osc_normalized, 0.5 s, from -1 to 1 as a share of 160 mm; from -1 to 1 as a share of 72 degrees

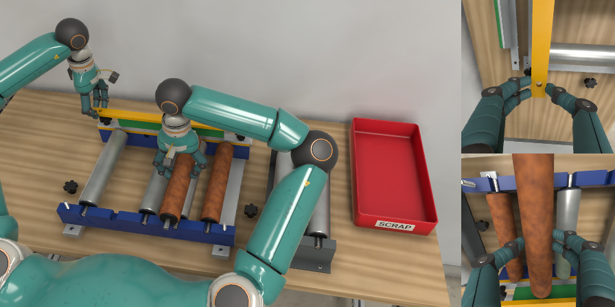R 399 -54 146, 1 2 -100, 0 100 2, 39, tips 0 -28 145, 12 28 146, -12 28 146. L 570 216 153, 4 0 -100, -100 0 -4, 18, tips 0 19 145, 12 -17 146, -12 -17 146. Base. Camera -211 -262 920, 66 10 -74, 15 -99 1

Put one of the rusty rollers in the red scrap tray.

[0.037, -0.881, -0.001, -0.002, -0.003, 0.000, 0.61, 0.000, 0.000, 0.000, 0.000, 0.000, 0.000, 0.000, 0.000, 0.000, 0.000, 0.000, 0.000, 0.000, 0.000, 0.000, 0.95, 0.000, 0.000, 0.000, 0.000, 0.000, 0.000, 0.000, 0.000, 0.000, 0.000, 0.000, 0.000]
